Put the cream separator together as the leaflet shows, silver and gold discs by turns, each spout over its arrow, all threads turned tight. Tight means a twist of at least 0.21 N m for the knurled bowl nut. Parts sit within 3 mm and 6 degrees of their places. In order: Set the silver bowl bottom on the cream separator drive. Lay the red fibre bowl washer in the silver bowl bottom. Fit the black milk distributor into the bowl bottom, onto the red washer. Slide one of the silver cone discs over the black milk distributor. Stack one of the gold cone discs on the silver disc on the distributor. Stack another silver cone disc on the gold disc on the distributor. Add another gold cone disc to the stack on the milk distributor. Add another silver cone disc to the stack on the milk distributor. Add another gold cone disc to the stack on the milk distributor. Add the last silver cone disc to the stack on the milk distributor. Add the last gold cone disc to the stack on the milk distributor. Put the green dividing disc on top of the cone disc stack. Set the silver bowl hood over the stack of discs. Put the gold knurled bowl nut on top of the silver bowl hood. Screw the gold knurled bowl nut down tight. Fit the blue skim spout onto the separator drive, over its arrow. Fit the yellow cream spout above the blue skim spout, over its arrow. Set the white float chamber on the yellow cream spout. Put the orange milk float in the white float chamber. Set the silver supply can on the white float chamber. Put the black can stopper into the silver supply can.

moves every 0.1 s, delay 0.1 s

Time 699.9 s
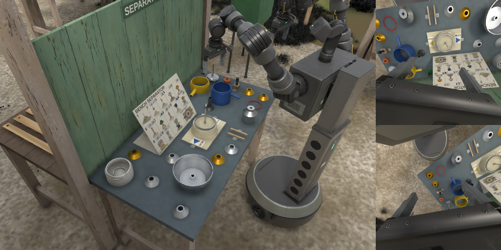C543 R625679607500600500423500436110e692614625 L535694562500600500423500436110e568627508

hold
R500498500 L500498500
R500494500e500494500 L500494500e500494500
R500488500e500487501 L500488500e500487500
R501481500e500480502 L501481500e499480499
R501476500e500477499 L501476500e500477500
R501471500e502475495 L501471500e503474502
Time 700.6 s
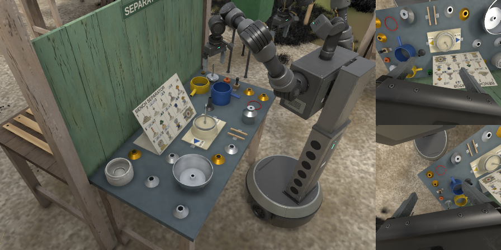C543 R625674607500600500423500436110e693610625 L535689562500600500423500436110e568623508

R500471500e501476495 L500471500e503474502
R500474500e501476498 L500474500e502475501
R500477500e500477500 L500477500e500477500
R500477500e500477500 L500477500e500477500
R500478500e499478501 L500478500e499478500
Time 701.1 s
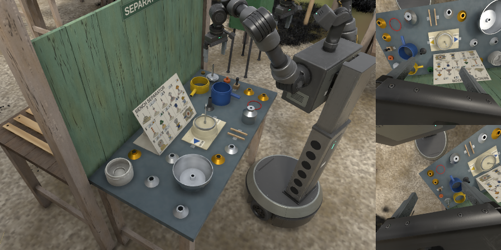C543 R625661607500600500423500436110e693598623 L535676562500600500423500436110e569610508

R500478500e500477501 L500477500e499478500
R501478500e500477501 L500477500e499477500
R500477500e500476500 L500476500e500476500
R500477500e500477501 L501478500e500477500
R500477500e500477500 L501477500e500477500
